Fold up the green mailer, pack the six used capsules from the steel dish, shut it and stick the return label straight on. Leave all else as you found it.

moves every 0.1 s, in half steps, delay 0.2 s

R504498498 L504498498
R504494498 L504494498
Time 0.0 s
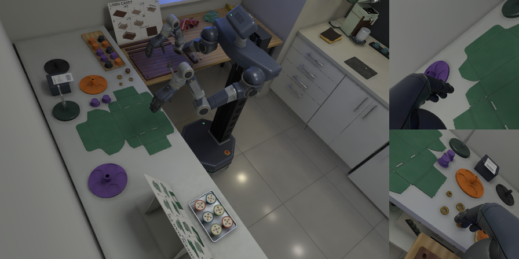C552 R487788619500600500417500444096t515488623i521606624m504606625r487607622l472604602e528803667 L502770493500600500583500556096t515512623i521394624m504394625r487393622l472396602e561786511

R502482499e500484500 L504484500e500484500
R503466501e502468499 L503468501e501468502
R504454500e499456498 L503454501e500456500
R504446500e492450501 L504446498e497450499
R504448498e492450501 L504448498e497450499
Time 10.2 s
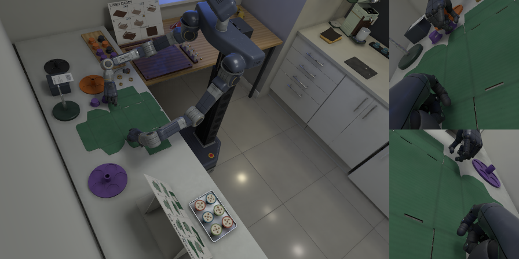C552 R431823533505599485529484406026t516518606i516575607m506543574r490540566l479539559e474777616 L471823468488599511572516433027t516482606i516424608m506456575r490459566l479461560e550787492

R519468474 L486470528
R521472469e491488489 L484472533
R523478466 L481476537
R524482466492500497500 L481482537505500507500
R524486466482500495500 L481486537512500512500
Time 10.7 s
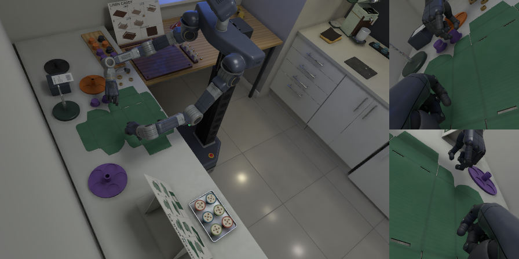C552 R435815526505599485529484406026t516518606i516575607m506543574r490540566l479539559e473775614 L467815475489599511572516432027t516482606i516424608m506456575r490459566l479461560e547787495

R523496468475500493500 L484496533519500518500
R523506473471500493500 L484504529521500524500
R518514477468500492500 L489516524524500525500
R514522481467500490500 L492522521524500525500
R510526489467502490500 L496526515522500525500
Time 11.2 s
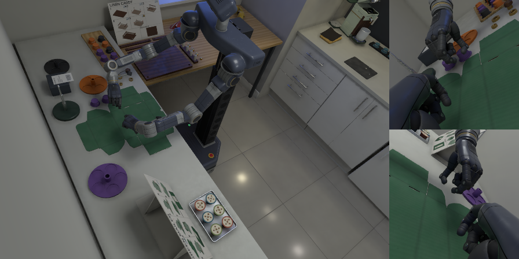C552 R441814516510593465527464411026t516518606i516575607m506543574r490540566l479539559e479782612 L461814484474593525568536436027t516482606i516424608m506456575r490459566l479461560e549790500

R510526493470502491500 L498526510520500522500
R509522492483500496500 L497522512513500514500
R512520486 L494520516504500505500
R512518486 L496520515
R509516492 L496516511
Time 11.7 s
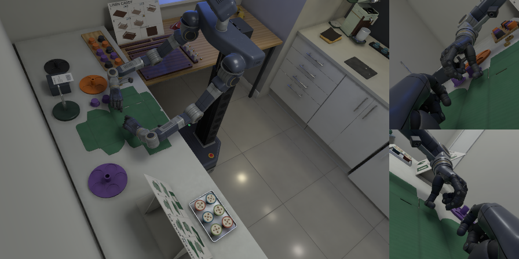C552 R444820512516582445524443422026t516518606i516575607m506543574r490540566l479539559e484788609 L458820489458582539559558444027t516482606i516424608m506456575r490459566l479461560e550791502

R505508496 L499508507
R503500501 L503498501
R497486508 L508486492
R492474517e488492512 L512474486
R489470520e487490514 L512472482
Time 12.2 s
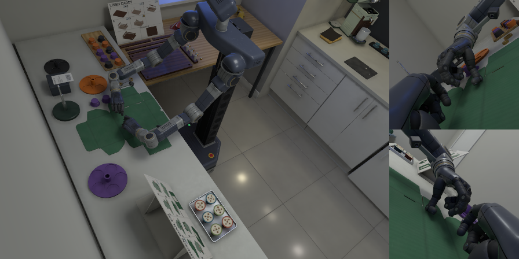C552 R445823510516582445524443422026t516518606i516575607m506543574r490540566l479539559e485788608 L458823490458582540560557444027t516482606i516424608m506456575r490459566l479461560e550791502

R490472522 L515474480
R489476524 L518474477
R485478530 L519478472
R484482533 L521484469
R484486539 L528488468499500498500
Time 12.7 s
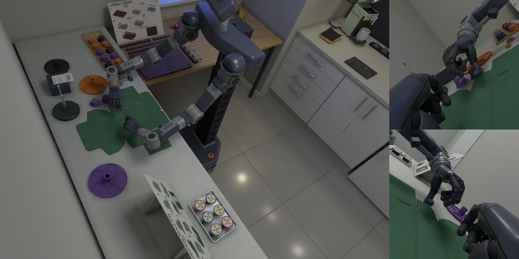C552 R441816516516582445524443421026t516518606i516575607m506543574r490540566l479539559e483786613 L461816484458582539560557444027t516482606i516424608m506456575r490459566l479461560e550791499

R496488563507500501500 L555486465493500494500
R512486588517500504500 L584486468488500488500
R533492597523498508500e527514569 L601492487484500483500
R550502592525498509500e539518566 L605500505483500481500
R567512580527500506500e551526552 L603512521482502479500
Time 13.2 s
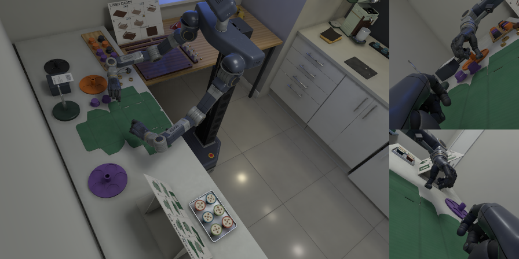C552 R440813534514587452525450417026t516518606i516575607m506543574r490540566l479539559e487789625 L476813475463587534563550441027t516482606i516424608m506456575r490459566l479461560e558795499

R576520570527500506500e561530541 L598522534482502479500
R580526564527498506500 L594526542482500479500
R583530560527498506500 L591530545482500479500
R585540555524500505500 L586540548486502482500
R578546545517500504500 L575546548488502488500
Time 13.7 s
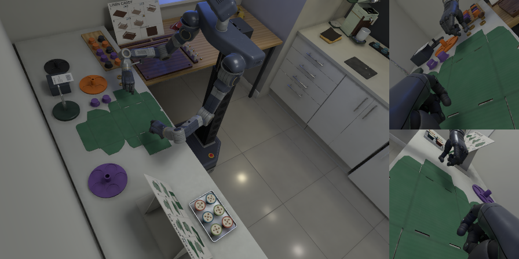C552 R458818555507596474528473408026t516518606i516575607m506543574r490540566l479539559e505798636 L504818483480596518571526434027t516482606i516424608m506456575r490459566l479461560e574804511

R547530523510498502500 L546530530492502492500
R518510505 L515510509
hold
L498500501502500499500
R503502501 L502502504
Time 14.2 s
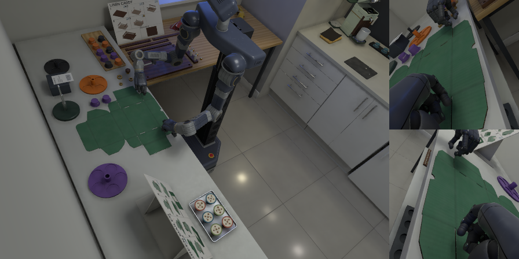C552 R471825564504599484529484406026t516518606i516575607m506543574r490540566l479539559e519803633 L517825490488599510572515432027t516482606i516424608m506456575r490459566l479461560e582806519

R503516503 L502518506
R504530500502500499500e506502499 L498530510
R507524491e502500499 L492522517
R510506483e501500497 L489506520
R510490487 L495492513
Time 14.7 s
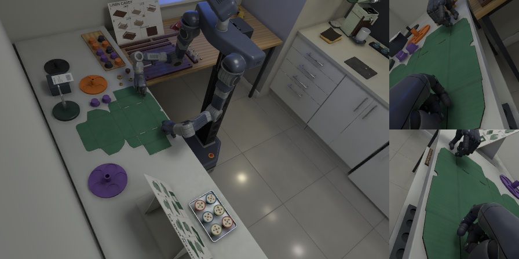C552 R471830563505599486529485405026t516518606i516575607m506543574r490540566l479539559e520803633 L516830492489599511572516432027t516482606i516424608m506456575r490459566l479461560e584807520

R509480492 L498480510
R509470490 L495472509
R510470489 L496470511
R509480492t501503499 L498480510
Lt502496498
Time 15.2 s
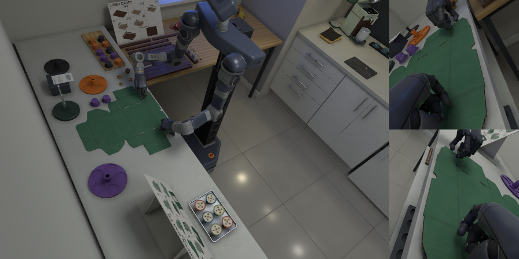C552 R472826561504599486529485405029t516516607i516575607m506543574r490540566l479539559e518802634 L514826493489599511572515432029t515484608i516424608m506456575r490459566l479461560e583807520

Rt502504498 L499498507
Lt502496498
Lt502496498
Rt502504498 Lt502496498
Lt502496498
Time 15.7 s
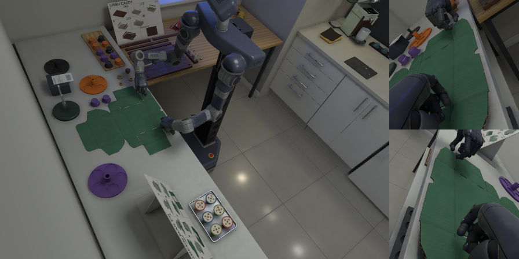C552 R472824561504599486529485405027t516517607i516575607m506543574r490540566l479539559e517802634 L514824494489599511572515432028t516483607i516424608m506456575r490459566l479461560e583806520

Lt502496498
Lt502496498
R509496492 L496496511
R513482484 L493482518
R518470475 L488470527
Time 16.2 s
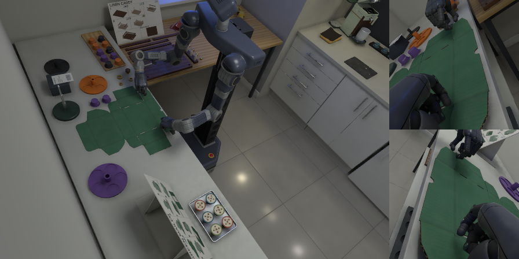C552 R472824561504599486529486405027t516518606i516575607m506543574r490540566l479539559e517802634 L514824493489599511572515432027t516482606i516424608m506456575r490459566l479461560e582806519

R523468468t501504499 L482470534
R528472464 L479474537t502497499
R528480459 L477482543
R527488458495500498500t502501500 L477488543503500503500
R527492458488500497500 L476494541509500507500t502501501
